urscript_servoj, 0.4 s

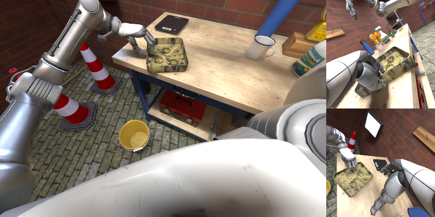R joints 102 88 -51 105 -83 98 -136, 481 -292 1206, 0 0 -100, 100 0 0, 104, tips 9 -10 133, 25 112 135, 7 113 135, -11 113 131. L joints 69 25 -38 84 108 -70 -43, 628 -113 935, -11 -40 -91, 23 88 -42, 18, tips 16 -34 134, 25 -68 135, 6 -67 135, -11 -67 131. Torso joints 576. Camera 119 -23 1258, 48 -16 -86, -31 -95 0
servoj([1.7824, 1.5446, -0.8873, 1.8374, -1.4410, 1.7187, -2.3809]) # right
rq_move(0) # right
set_thumb([0.009, -0.010, 0.133]) # right
set_index([0.025, 0.112, 0.135]) # right
set_middle([0.007, 0.113, 0.135]) # right
set_ring([-0.011, 0.113, 0.131]) # right
servoj([1.2034, 0.4282, -0.6674, 1.4620, 1.8899, -1.2289, -0.7423]) # left
rq_move(211) # left
set_thumb([0.016, -0.034, 0.134]) # left
set_index([0.025, -0.068, 0.135]) # left
set_middle([0.006, -0.067, 0.135]) # left
set_ring([-0.011, -0.067, 0.131]) # left
set_torso([0.576])

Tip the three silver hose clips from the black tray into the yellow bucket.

servoj([1.1861, 0.4236, -0.6733, 1.4622, 1.8810, -1.2231, -0.7563]) # left
rq_move(224) # left
set_thumb([0.016, -0.032, 0.134]) # left
set_index([0.025, -0.062, 0.135]) # left
set_middle([0.006, -0.059, 0.135]) # left
set_ring([-0.011, -0.059, 0.131]) # left
